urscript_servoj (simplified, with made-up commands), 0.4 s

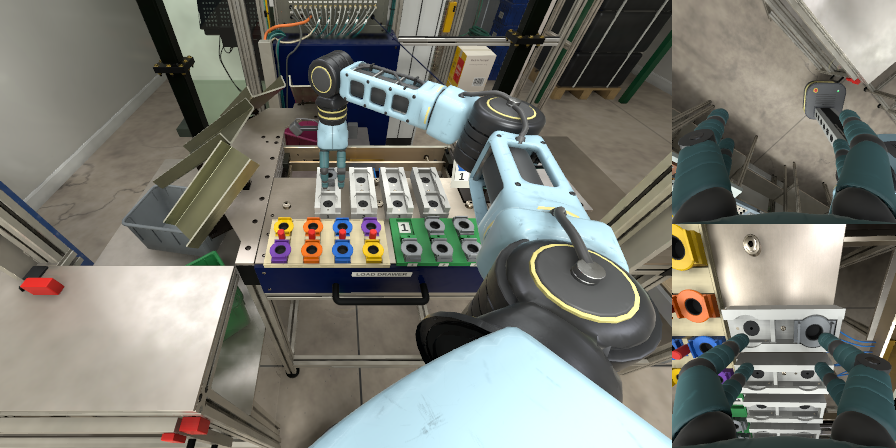R joints 86 61 -83 76 88 -94 56, 525 -416 79, -2 1 -100, 74 -67 -2, 72, tips 19 -44 131, 19 44 131, -19 44 131, -19 -43 131. L joints 8 145 1 69 -39 115 -102, 328 464 448, 0 0 -100, 0 -100 0, 112, tips 19 66 131, 19 -66 131, -19 -66 131, -19 66 131. Torso joints 706. Base. Head -42 48. Camera 112 -53 504, 50 -45 -75, -67 -74 0
right: servoj([1.5015, 1.0731, -1.4493, 1.3184, 1.5390, -1.6354, 0.9765])
right: rq_move(91)
right: set_thumb([0.019, -0.044, 0.131])
right: set_index([0.019, 0.044, 0.131])
right: set_middle([-0.019, 0.044, 0.131])
right: set_ring([-0.019, -0.043, 0.131])
left: servoj([0.1340, 2.5274, 0.0260, 1.2107, -0.6773, 2.0072, -1.7746])
left: rq_move(0)
left: set_thumb([0.019, 0.066, 0.131])
left: set_index([0.019, -0.066, 0.131])
left: set_middle([-0.019, -0.066, 0.131])
left: set_ring([-0.019, 0.066, 0.131])
set_torso([0.706])
set_base([0.000, 0.000, 0.0000])
set_head([-0.7316, 0.8395])

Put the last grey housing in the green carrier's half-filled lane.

right: servoj([1.4916, 0.8672, -1.4478, 0.9901, 1.4944, -1.5965, 0.8515])
right: set_ring([-0.019, -0.044, 0.131])
left: servoj([0.1365, 2.5272, 0.0251, 1.2120, -0.6771, 2.0090, -1.7744])
set_head([-0.7303, 0.8383])
